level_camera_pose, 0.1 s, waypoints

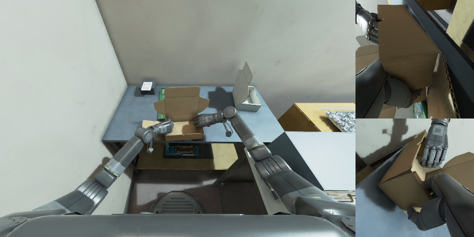R 145 634 467, -20 91 37, -98 -16 -13, 12, tips 16 38 121, 21 65 124, 4 65 124, -12 64 121, -27 66 109. L -73 635 472, -4 60 80, -100 0 -5, 0, tips 18 -45 121, 22 -57 125, 4 -56 124, -13 -54 122, -28 -55 109. Base. Head 0 50. Camera 664, 0 76 64, 100 0 0
R536658367480591537402484487012t500500500i500500500m500500500r500500500l500500500 L482659368496560580400500495000t500500500i500500500m500500500r500500500l500500500 B500500500 E500500

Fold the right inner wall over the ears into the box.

R536660368478589540403484481000t502515494i499483495m501490497r500496499l500497500 L482660367496558581400500495000t502482491i498515494m500502499r500504498l500501499 B501500500 E498500
